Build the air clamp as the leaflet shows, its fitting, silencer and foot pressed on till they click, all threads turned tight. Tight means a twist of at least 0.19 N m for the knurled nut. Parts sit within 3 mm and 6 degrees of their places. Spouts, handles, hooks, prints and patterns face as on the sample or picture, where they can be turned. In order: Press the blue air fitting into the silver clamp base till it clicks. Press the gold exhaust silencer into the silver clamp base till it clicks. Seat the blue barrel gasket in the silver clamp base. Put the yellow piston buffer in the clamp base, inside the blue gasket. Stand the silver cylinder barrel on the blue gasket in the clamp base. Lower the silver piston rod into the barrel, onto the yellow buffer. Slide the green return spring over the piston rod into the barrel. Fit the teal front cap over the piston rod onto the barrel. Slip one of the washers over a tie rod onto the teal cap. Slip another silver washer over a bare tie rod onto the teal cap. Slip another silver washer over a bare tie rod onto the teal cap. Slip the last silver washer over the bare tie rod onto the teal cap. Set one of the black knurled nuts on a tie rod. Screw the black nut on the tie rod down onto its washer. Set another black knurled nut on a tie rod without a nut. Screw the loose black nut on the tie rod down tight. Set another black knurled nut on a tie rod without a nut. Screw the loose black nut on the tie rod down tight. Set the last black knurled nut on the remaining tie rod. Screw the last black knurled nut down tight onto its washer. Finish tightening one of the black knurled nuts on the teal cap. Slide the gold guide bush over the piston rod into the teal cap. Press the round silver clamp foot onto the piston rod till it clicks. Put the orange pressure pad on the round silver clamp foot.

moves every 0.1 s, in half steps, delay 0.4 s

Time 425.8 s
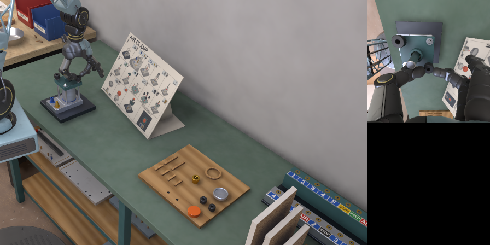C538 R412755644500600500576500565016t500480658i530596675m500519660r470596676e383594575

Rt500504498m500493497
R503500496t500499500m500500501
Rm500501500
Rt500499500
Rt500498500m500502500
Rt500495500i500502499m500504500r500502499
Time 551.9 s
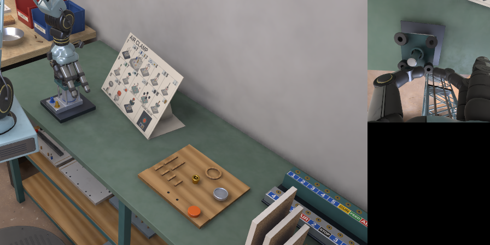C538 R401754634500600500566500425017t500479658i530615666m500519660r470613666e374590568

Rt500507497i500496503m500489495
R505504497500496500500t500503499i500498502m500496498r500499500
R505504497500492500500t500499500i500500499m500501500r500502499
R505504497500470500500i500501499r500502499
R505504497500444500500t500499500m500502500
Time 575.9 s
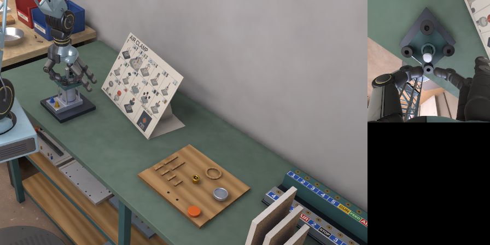C538 R401755634500600500600500497022t500476658i530615665m500521660r470612667e378590567

R505502497500418502500
R502500498502454500500i500501499r500502498
R502500498502484500500r500504496
hold
hold
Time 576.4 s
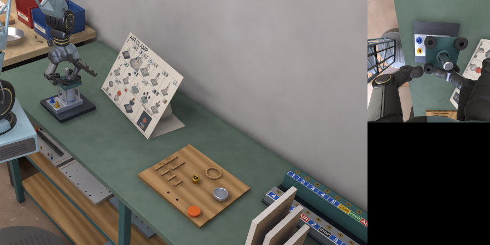C538 R401755634500600499568500573022t500476658i530625657m500521660r470622659e383590566

R505502497500504502500t500501500m500499500r500503497
R504502499500510502500t500504500m500495500
R502502498500532500500t500505500
R502502498500556500500t500499500m500499500
R503502496500578500500t500502498i500503497m500495497r500502498
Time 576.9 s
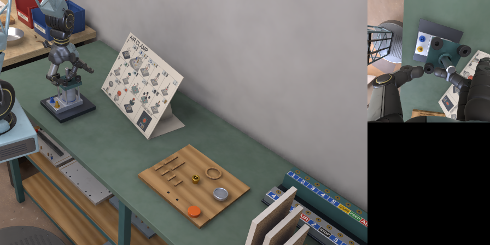C538 R401755634500600500557500582021t500477658i530620661m500521660r470622660e384590565

R503504496500592500500i500501499r500501499
R503502496500596500500t500503499i500501499m500495498r500500499
R502502498500596500500i500501499m500495498r500500499
R502502498500596500500t500504498i500501499m500494497r500501499
R502502498500598500500t500505498i500501499m500493497r500502498
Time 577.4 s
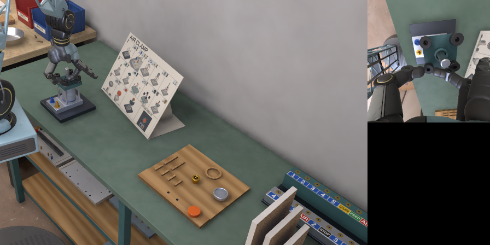C538 R401755634500600500587500549017t500478658i530620661m500519660r470620661e382590566

R502502498500598500500i500501499m500492497r500502498
R504502499500596500500i500501499m500491496r500502498
R504502499502596500500t500506497m500490495r500503498
R504502499502580500500
R504502499500544500500t500508496i500502498m500489494r500503497
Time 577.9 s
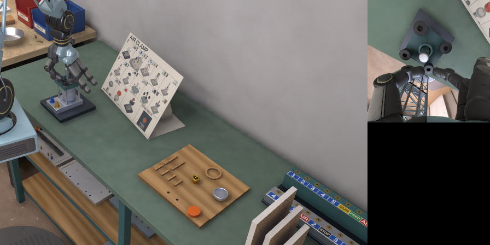C538 R401755634500600500594500466016t500479658i530616664m500519660r470615665e377590567

hold
Rt500509496i500502498m500487494r500500499
hold
Rt500507496i500504497m500488494r500504497
Rt500503499i500502498m500496498r500503498
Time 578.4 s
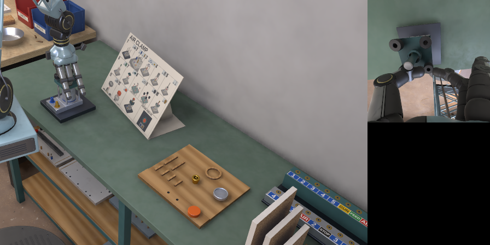C538 R401754634500600501557501418016t500479658i530613667m500518660r470614666e373590568

R505504497500492500500t500499500i500501499m500501500r500502499
R505504497500470500500
R505504497500444502500t500498500m500502500
R505502497500422502500i500505497m500502500
R505502497500410500500t500498500m500502500
R502502498500404500500i500506496r500501499
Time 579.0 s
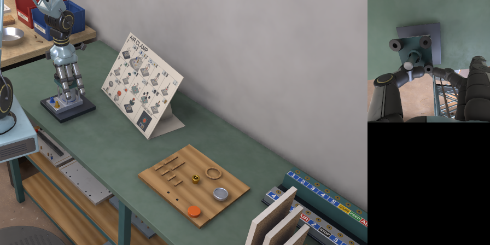C538 R401754634500600501558500418016t500479658i530608670m500518660r470612668e373590568

R502502498500402500500t500499500i500508494r500507495
R504502499500402502500r500510492
R504502499500404502500i500506495r500510492
R503502496500404502500r500507494e506510528
R502502498500404500500i500512490
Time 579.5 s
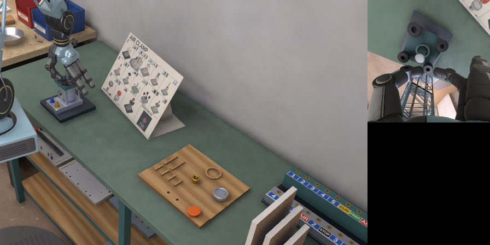C538 R401755633500600500596500472021t500476658i530609669m500521660r470612668e377590567

R502502498500404500500r500502498
R502502498500418500500
R505502497500452502500i500505496
Ri500504496r500503497
Ri500502498
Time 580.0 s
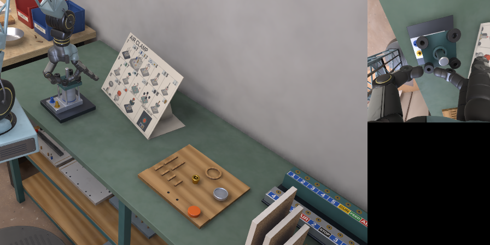C538 R401755633500600500584500554022t500476658i530614666m500521660r470623659e381590566

hold
Rt500501500i500501499r500503497
R502500498502502500500t500505500
R502500498500506500500r500503497
R503502496500526500500t500505500
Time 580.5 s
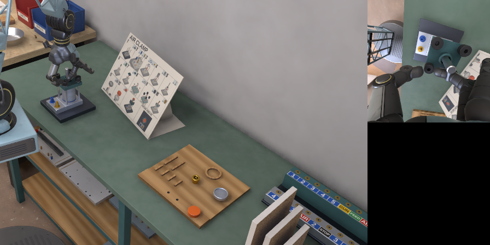C538 R401755633500600499558501582022t500476658i530624658m500521660r470622659e383590566

R503502496500552500500t500501499i500499501m500494498r500503498
R504502499500576500500t500506496i500494505m500486494r500499500
R502502498500590500500t500511493i500493506m500479489r500496503
R502502498500594500500t500513492i500492506m500478487r500492506
R502502498502596500500t500515492i500492506m500477487r500492506
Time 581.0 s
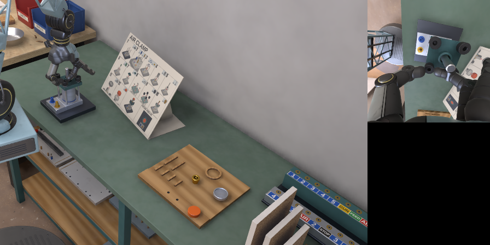C538 R401755633500600499567501574018t500480658i530625657m500521660r470621660e383590566

R504502499502596500500t500515491i500492506r500492506
R504502499500598500500i500492505r500492505
R504504499500598500500i500492505r500492505
R504504499500596500500t500514491i500492505m500478487r500492505
R505504497500596500500t500513492i500492505m500479488r500492505
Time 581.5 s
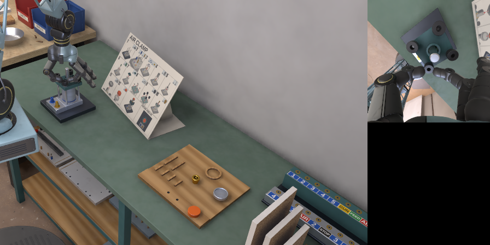C538 R401754633500600500600500503016t500480658i530615665m500519660r470614665e379590567

R507504497500586500500i500492505m500480489r500492505
R507504497500552500500i500492504r500493503
Rt500512493m500481490
Rr500497501
Ri500497501m500482490r500498501
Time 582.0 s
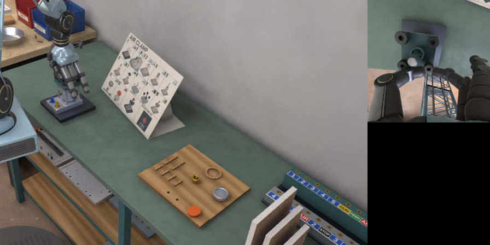C538 R401754633500600501568501427016t500479658i530603673m500519660r470602673e374590568

Rt500511494i500498501m500484491
Rt500505497i500499500m500492496r500499500
R507504497500494500500t500499500i500501499m500499500r500501499
R506504499500474500500i500502499m500501500
R506504499500448500500t500499500
R504504499498424500500t500499500i500501500m500502500
R505502497500412500500t500497500m500503500
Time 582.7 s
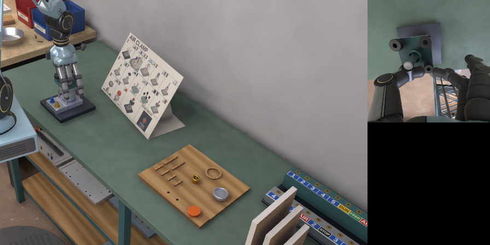C538 R400754634500600501556501417016t500479659i530595676m500519660r470595676e373590568

R503502496500404502500
R505502497500402502500i500506497r500507497
R502502498500404500500t500499500i500516491r500514492
R502502498500404500500t500501500i500517490r500517490
R502502498500404500500i500516489m500499500r500516490
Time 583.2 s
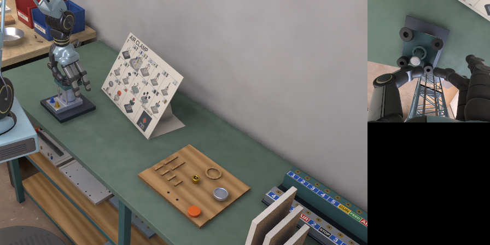C538 R401755634500600501588500453019t500477658i530597675m500520660r470596675e376590568

R505502497500402502500i500514490r500512492
R505502497500400502500i500511492r500510493
R502502498500412500500r500507494
R502502498500448500500i500502498r500505496
R502502498500482500500
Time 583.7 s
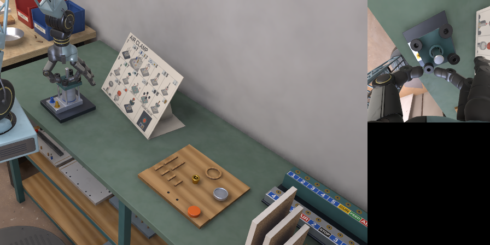C538 R401755634500600500593500536022t500476658i530613666m500522660r470613666e380590566

Ri500501499r500504497
Rr500502498
Rm500499500
Rt500504500m500495500
R503500496500502502500t500505500
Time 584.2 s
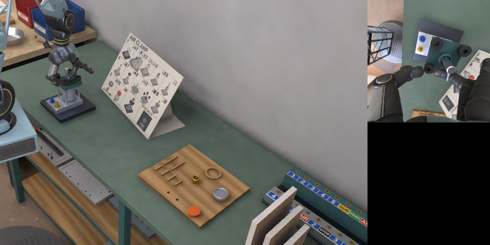C538 R401755634500600499558500582021t500476658i530624658m500521660r470623659e384590566

R503500496500504502500m500500499
R503502496500506500500t500501499m500496498
R503502496500512500500t500502497i500498502m500493496r500501499
R504502499500522500500t500501498i500496503r500499500
R502502498500548500500
R503502496500574500500i500497502r500500499
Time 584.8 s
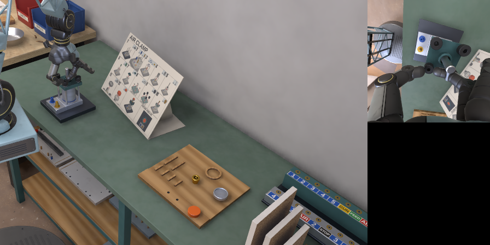C538 R401755634500600499559501581017t500479659i530624657m500520661r470623659e384590565

R503502496502592500500t500503498i500497503m500493497r500502498
R503502496502596500500t500504498i500497503r500503497
R503502496500598500500i500496503m500492497r500503497
R503502496500596502500t500505497i500499500m500491496
R502502498500596500500t500506497i500499500m500490496r500504497
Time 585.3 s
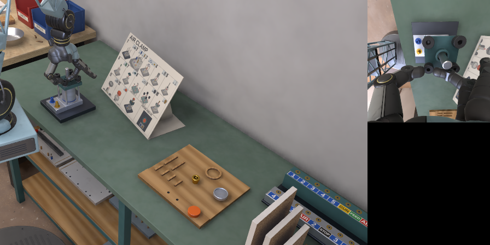C538 R401755634500600499582500557017t500479658i530620661m500519660r470617664e382590566

R502502498500596500500t500507497i500498501
R502502498500598500500t500507496i500497502m500489495
R504504499500590500500
R504504499500556500500t500508496i500498502m500487494r500500499
hold
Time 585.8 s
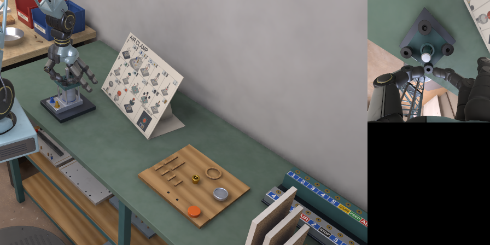C538 R401755634499600500597501476017t500478658i530617663m500519660r470614666e377590567

Rt500509495i500498502m500486493r500499501
Rt500510495i500498502m500485493r500494504
hold
R505502497500508500500t500511494i500498501m500484492r500497502
R505502497500522500500i500500499m500483491r500497502
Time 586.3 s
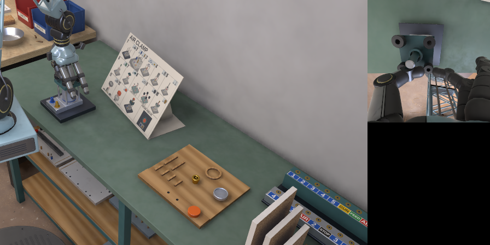C538 R401755634500600501567501426016t500478658i530614666m500518660r470617663e374590569

R504502499500524500500
R504502499500514500500t500512493i500498501m500482490
hold
Rt500513492i500496503m500481489r500498501
hold
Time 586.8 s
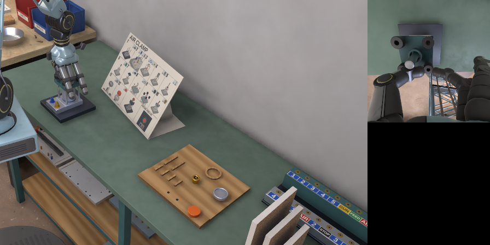C538 R401755634500600501562500422016t500478658i530611668m500518660r470612666e374590569

Rt500510494i500499501m500485492
R504502499500498500500t500503499i500501499m500495498r500501500
R505502497500496500500t500499500m500501500r500502499
hold
R504502499502490502500t500498500m500502500
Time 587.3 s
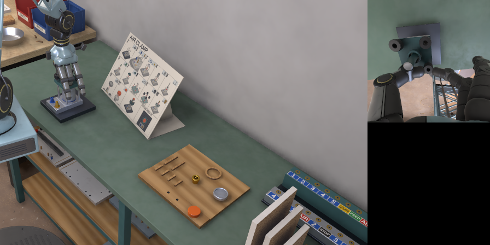C538 R401755634500600501557500418016t500478658i530608669m500518660r470608669e373590569

R502502498500468502500m500502500
R502502498500442500500t500498500i500505497m500503500r500504497
R502502498500422500500t500499500i500510493r500509493
R504502499500410500500i500511492r500511492
R505502497500404500500i500510493r500510493
